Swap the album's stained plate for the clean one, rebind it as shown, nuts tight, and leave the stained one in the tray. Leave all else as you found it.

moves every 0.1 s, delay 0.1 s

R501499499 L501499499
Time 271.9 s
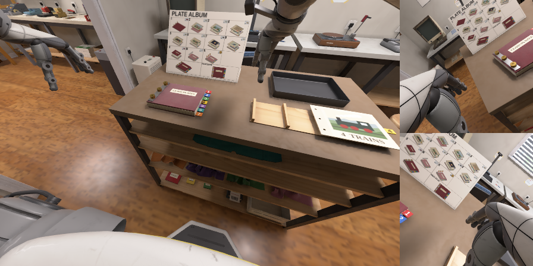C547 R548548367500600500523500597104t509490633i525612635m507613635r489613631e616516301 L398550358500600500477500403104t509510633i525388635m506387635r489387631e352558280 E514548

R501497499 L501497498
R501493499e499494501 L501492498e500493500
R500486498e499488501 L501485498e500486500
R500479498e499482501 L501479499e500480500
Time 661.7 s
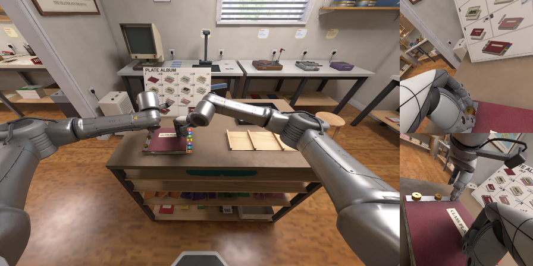C542 R473619378481598500436488576000t522548587i518554635m507547580r489544572e582571334 L434617391500600500571500429014t516465634i525435635m507435635r489456568e382565316 E500542

Ri498509502 Lt500492498m499504498r500500497
Lt500490497m499505498r500499497
L500499500500502500500t501489497r500499497
L500499500500517500500t501489497r500499497
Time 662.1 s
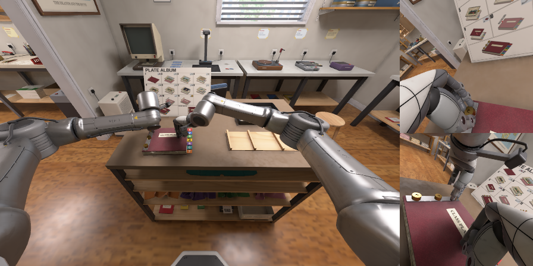C542 R473619378482598500436488576000t522548587i518554635m507547580r489544572e582571334 L434617391500600500571500429013t516465634i526436635m506436635r489456564e383565316 E500542

Ri499508501 L500498500500536500500t501489497i499504499
L500498500500548500500t500490498i499503499r500499498
L500499500501552499500t500489497i499505498e470486472
L500499499501551499500t500489497r499498499
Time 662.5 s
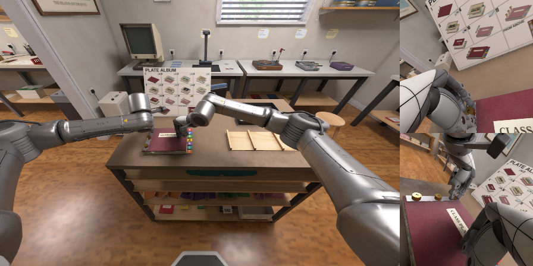C542 R473619378481598500436488576000t522548587i518554635m507547580r489544572e582571334 L434617391499600499536500407013t516465634i526435635m506437635r489455561e375562309 E500542

L500498499501549499500t500490497
L501498500500546499500t500490497
L501498500500542498500t500490497
L503498500500536498500t500490497i499508498m501501500
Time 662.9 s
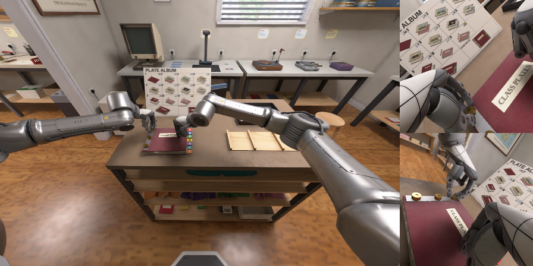C542 R473619378482598500436488576000t522548587i518554635m507547580r489544572e582571334 L433617391498600500467499406011t516464634i526434635m506439634r488453560e367556301 E500542

Ri498510502 L503498499500532499500t500490497
L502499499500528500500t499490497
L501499500500526500500t499490497i498505498m500503499
L501499500500517500500t499490497
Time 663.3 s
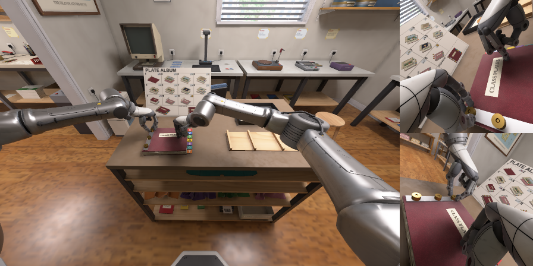C542 R473619378482598500436488576000t522548587i518554635m507547580r489544572e582571334 L434617391500600500428500431011t516464634i526436635m506437635r488453560e368551302 E500542

L501500499500508500500t499490497
Lt499490497
Lt499490497
L502500499t499488497i499507498
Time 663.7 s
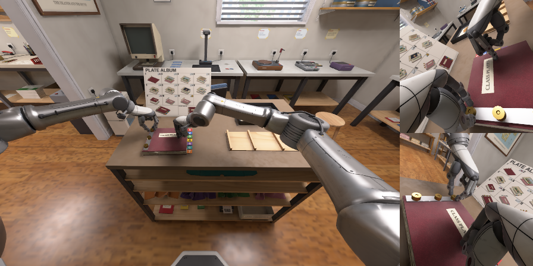C542 R473619378482598500436488576000t522548587i518554635m507547580r489544572e582571334 L434617391500600501418500443012t516464634i525435635m506438635r488453560e369552304 E500542

Ri498510502 L502500499500502500500t500481494i499510497m500506497
L502501499500505500500t500478492i499512496m500508496
L502501499499514500500t500478492
L502501499499524501500t500478492i498511496
L502501499500530501500t500479492
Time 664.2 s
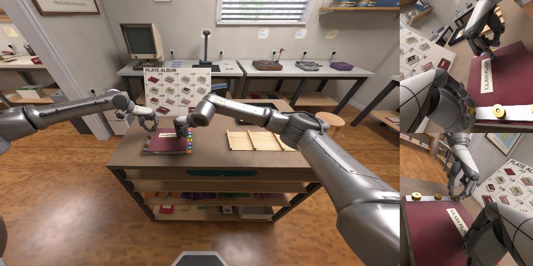C542 R473619378482598500436488576000t522548587i518554635m507547580r489544572e582571334 L434617392500600501413501450011t516464634i526436635m506438635r488453560e370553305 E500542

L502501499500531500500t500479492e521508521
L502501499499522500500t500479492
Lt500479492m500507497
Lt500479492m500504498
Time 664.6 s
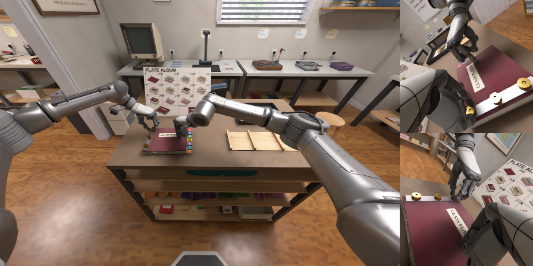C542 R473619378482598500436488576000t522548587i518554635m507547580r489544572e582571334 L434617392501600501401501486010t516464634i526435635m506440634r488453560e376555311 E500542

Lt500479493i497512496
Ri498511502 Lt499482494i498511496m500503499
R500505499 L502500497t500493498i499505499m500501500
R499502499 Lt500499500i501500500
R499498499 L501498498t500500499m500500499
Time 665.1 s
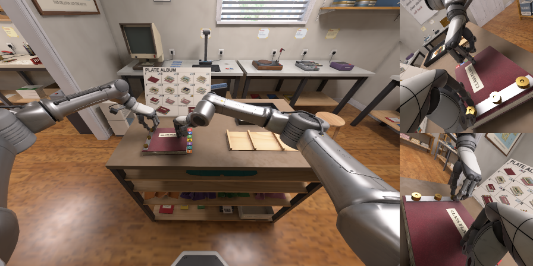C542 R473619378482598500436488576000t522548587i518554635m507547580r489544572e582571334 L434616392500600501401500488011t516465634i526435635m506440634r488453560e376555311 E500542

R499493499499501499500 L501494497t500498500
R500487499499503498500 L501485497500497500500t500498500
R502482498500506498500i500498499 L501475497500493500500t500500499i499499500m500498501
R506480495500509497500i501494498 L499469496500490500500t499505500i500495500m500493501r500501502
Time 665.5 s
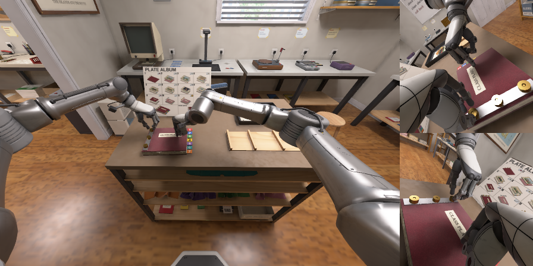C542 R472615378484599499438490578000t522548587i517559637m507547580r489544572e581568334 L434613391501600500401501485010t516464634i527435635m506440633r488453560e376553310 E500542

R512479494499512496500i501494498 L496468494500489501500t499509500i499491500m500487501r500502505
R518477492499514495500 L491468488500489501500t498511501i500489500m501485501r500501506
R523475490499514495500 L486467480500490500500t498512500i500488500m501486501r501501506
R529473488499514495500i500502501 L479468471500491500500t498512500i500489500m501488501r501501505
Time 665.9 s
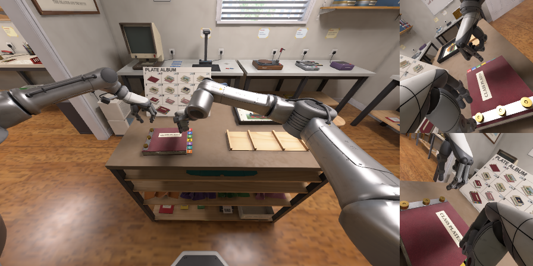C542 R478607375489599501452494588000t522547587i519550634m507547580r489544572e582560335 L431600388500600500405500470032t515474634i526425635m506426635r488455566e371546305 E500542

R535471486498514494500 L473471465500491500500t498512500i500489500m500488500r501502504e475478462
R540469484498514494500 L469477459499491500500r500501503e474479455
R543467483498514495500 L467482456499491499500i500495500e476480452
R541469484499512495500 L468488458499492500500m500498500
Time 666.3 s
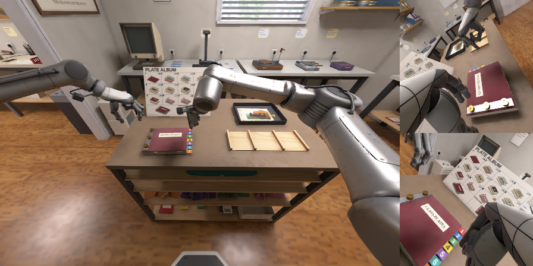C542 R493595370495600501470498596000t522548587i519551634m507547580r489544572e588550334 L420589373500600501409500458058t513486634i526413635m507412635r489456571e360537288 E500542

R534476486499510496500 L471493463499492500500
R521485492499506497500 L481496476499495500500
R509494497 L492499490
hold
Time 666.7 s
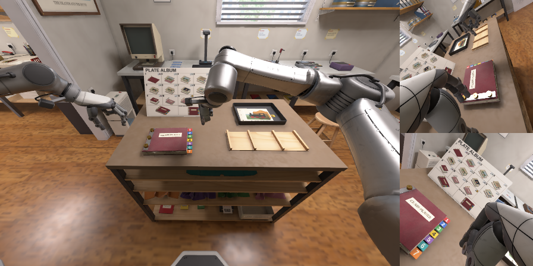C542 R504586367499600501482499598000t522548587i519552635m507547580r489544572e596542332 L410586361500600501414500450060t512487634i526411635m507411635r489456571e353531271 E500542

hold
L502499499500500500500
hold
R501499497
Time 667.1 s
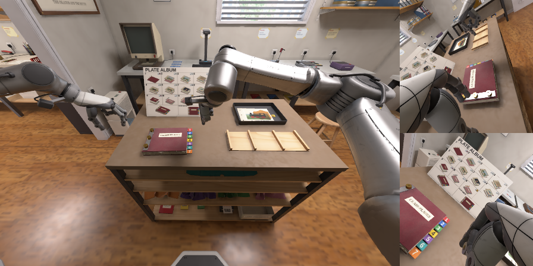C542 R504587366500600500482500598000t522548587i519552635m507547580r489544572e596541331 L410587361500600500414500450060t512487634i526411635m507411635r489456571e353531269 E500542

R502499497
hold
hold
hold
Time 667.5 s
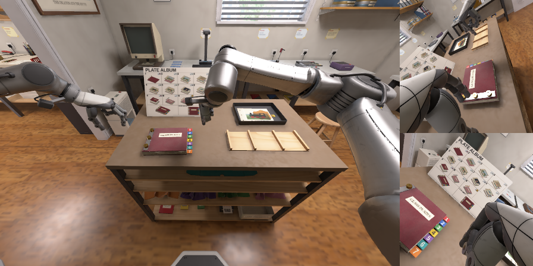C542 R505587366500600500482500598000t522548587i519552635m507547580r489544572e596541331 L410587361500600500414500450060t512487634i526411635m507411635r489456571e353531270 E500542

hold
hold
hold
hold
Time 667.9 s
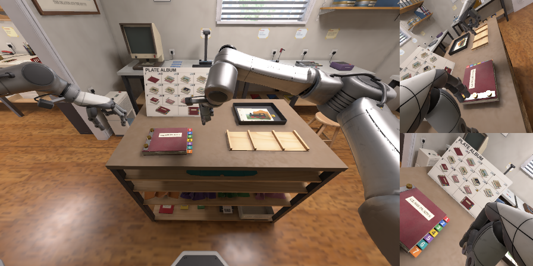C542 R505586366500600500482500598000t522548587i519552635m507547580r489544572e596541331 L410586361500600500414500450060t512487634i526411635m507411635r489456571e353531270 E500542

hold
hold
hold
hold
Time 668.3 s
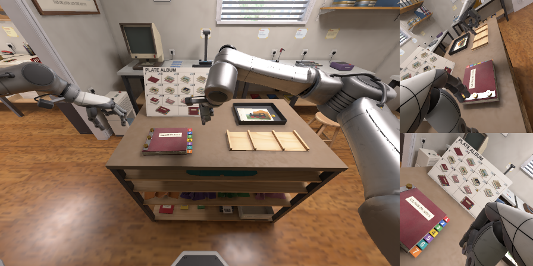C542 R505587366500600500482500598000t522548587i519552635m507547580r489544572e596541331 L410587361500600500414500450060t512487634i526411635m507411635r489456571e353531270 E500542

done
